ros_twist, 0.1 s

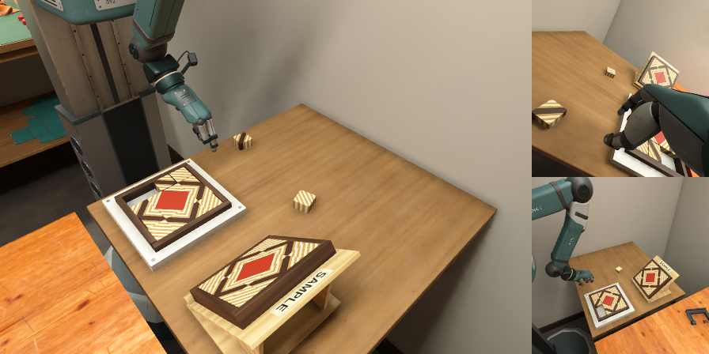R 343 25 76, 8 14 -99, 98 -18 6, 27, tips 15 18 125, 15 76 126, 6 44 74. Base. Camera 913 -381 575, -51 54 -67, 73 68 0

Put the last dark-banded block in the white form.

twist: {linear: {x: -0.009, y: 0.208, z: -0.025}, angular: {x: 0.62, y: -0.01, z: -0.06}}
gripper: {position: 0.028}
thumb: {thumb_x: 0.000, thumb_y: 0.000, thumb_z: 0.000}
index: {index_x: 0.000, index_y: 0.000, index_z: 0.000}
middle: {middle_x: 0.000, middle_y: 0.000, middle_z: 0.000}
cmd_vel: {linear: {x: 0.000, y: 0.000}, angular: {z: 0.00}}
